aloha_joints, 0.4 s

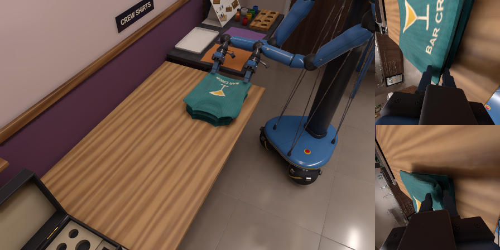R joints 23 20 86 40 -80 33, 651 -304 86, 60 44 -67, -54 -40 -74, 28. L joints -55 31 68 -48 -97 -6, 522 -127 84, 60 43 -68, -55 -40 -74, 28. Torso joints 648. Base. Camera 1427 1041 1144, -28 -65 -70, -91 42 -3
[-0.958, 0.539, 1.195, -0.835, -1.692, -0.110, 0.29, 0.400, 0.352, 1.498, 0.700, -1.389, 0.570, 0.30, 0.648, 0.000, 0.000, 0.000]

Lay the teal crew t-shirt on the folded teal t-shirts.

[-0.976, 0.545, 1.217, -0.804, -1.727, -0.112, 0.29, 0.419, 0.349, 1.537, 0.672, -1.453, 0.587, 0.30, 0.648, 0.000, 0.000, 0.000]
